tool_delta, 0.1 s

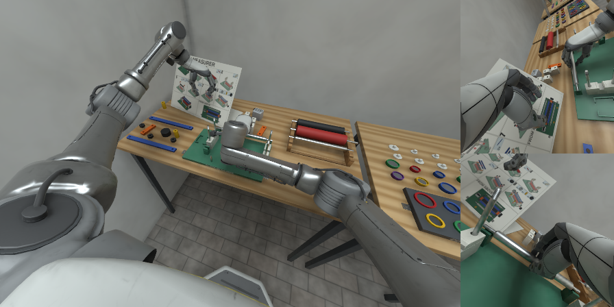R 56 480 574, 14 91 38, 28 -40 87, 12, tips 16 34 134, 25 62 135, 6 62 135, -12 61 131. L -127 357 718, 0 100 0, -99 0 -16, 40, tips 14 -23 134, 25 -79 135, 6 -79 135, -12 -79 131. Base. Camera 540, 0 73 68, 100 0 0

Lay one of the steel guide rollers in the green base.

R500498504500500500488t500527490i498487494m500491496r500496498 L500500500500500500499t500500500i500500500m500500500r500500500 B500500500
